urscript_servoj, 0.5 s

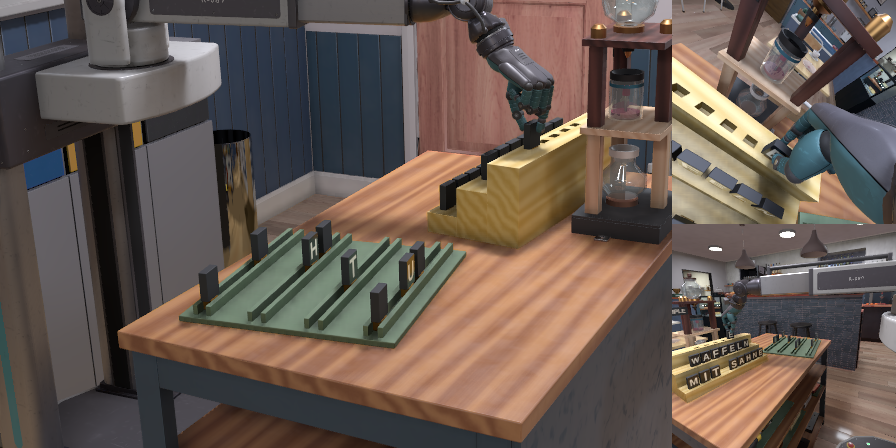R joints -7 89 177 -12 -55 22, 809 73 179, -3 1 -100, 98 -19 -3, 0, tips 16 37 122, 15 67 123, 7 32 70, -8 29 64, -17 31 56. Torso joints 700. Camera 1322 -1745 664, -42 85 -33, 90 42 -5
servoj([-0.1177, 1.5453, 0.177, -0.2142, -0.9607, 0.3783])
rq_move(255)
set_thumb([0.016, 0.037, 0.122])
set_index([0.015, 0.067, 0.123])
set_middle([0.007, 0.032, 0.070])
set_ring([-0.008, 0.029, 0.064])
set_little([-0.017, 0.031, 0.056])
set_torso([0.700])

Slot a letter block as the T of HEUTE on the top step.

servoj([-0.1169, 1.5452, 0.177, -0.2137, -0.9604, 0.3773])
rq_move(232)
set_thumb([0.015, 0.028, 0.122])
set_index([0.015, 0.069, 0.123])
set_middle([0.007, 0.034, 0.082])
set_ring([-0.008, 0.030, 0.074])
set_little([-0.018, 0.032, 0.065])
